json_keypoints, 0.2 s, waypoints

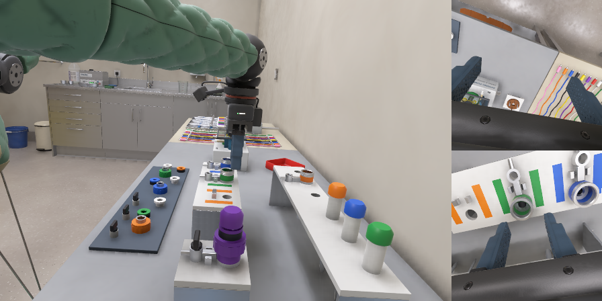R 808 -229 164, 0 0 -100, 13 99 0, 44. L 556 416 369, 0 0 -100, 0 100 0, 110. Base. Camera 700 -783 335, 15 95 -26, 99 -13 7
{"right": {"points": [808.6, -229.1, 283.5, 804.2, -261.4, 163.6, 812.7, -197.5, 163.4]}, "left": {"points": [555.9, 415.9, 489.4, 555.8, 480.9, 369.4, 555.8, 350.9, 369.5]}, "base": [0.0, 0.0, 0.000]}

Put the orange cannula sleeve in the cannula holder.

{"right": {"points": [854.8, -228.9, 292.1, 850.3, -261.3, 172.2, 858.8, -197.4, 172.0]}, "left": {"points": [556.8, 416.1, 488.9, 556.8, 481.1, 368.9, 556.8, 351.1, 368.9]}}
